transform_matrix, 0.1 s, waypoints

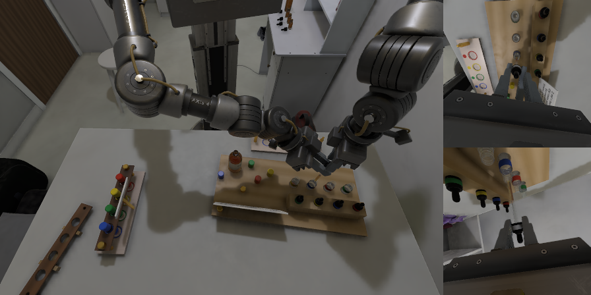R 614 148 149, 52 67 -53, -79 61 0, 20. L 616 148 183, 0 0 -100, 79 -61 0, 26. Base. Camera 799 -193 666, -53 13 -84, 25 97 -1
right matrix: -0.322 -0.793 0.517 0.614 -0.421 0.609 0.672 0.148 -0.848 -0.001 -0.530 0.149; gripper: 0.020
left matrix: 0.612 0.791 0.000 0.616 0.791 -0.612 -0.003 0.148 -0.002 0.001 -1.000 0.183; gripper: 0.026
base: 0.000 0.000 0.000

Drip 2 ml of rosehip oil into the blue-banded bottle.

right matrix: -0.327 -0.791 0.517 0.614 -0.419 0.612 0.671 0.148 -0.847 0.003 -0.531 0.149; gripper: 0.000
left matrix: 0.617 0.787 0.003 0.616 0.787 -0.617 -0.001 0.149 0.001 0.003 -1.000 0.184; gripper: 0.003
base: 0.000 0.000 -0.001
